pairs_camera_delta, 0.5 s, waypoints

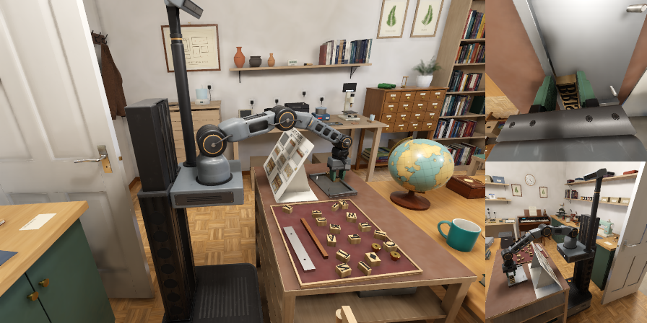R 478 77 1178, 4 93 38, -99 9 -13, 37. Base. Camera 574, -3 -93 -38

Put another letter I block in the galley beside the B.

position x=-15 y=+0 z=-60 rotation rx=+0.2 ry=+6.8 rz=+2.3 grip=+3 | base forward=+0 left=+0 turn_left=+0.0
